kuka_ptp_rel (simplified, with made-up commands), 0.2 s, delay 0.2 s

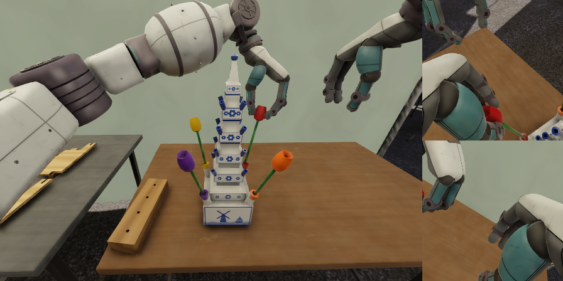R joints 144 57 -74 109 83 -88 43, 727 -233 1143, 1 0 -100, 98 17 1, 49, tips 21 23 153, 29 93 154, 6 93 154. L joints 139 21 -78 73 121 -92 -26, 748 -45 1096, -23 16 -96, 2 99 16, 23, tips 22 -36 153, 30 -79 154, 5 -79 155. Torso joints 267. Head 10 28. Camera 272 16 1243, 87 15 -47, 17 -98 0

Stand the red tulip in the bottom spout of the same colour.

R: GRIP(49.6)
L: GRIP(7.9)
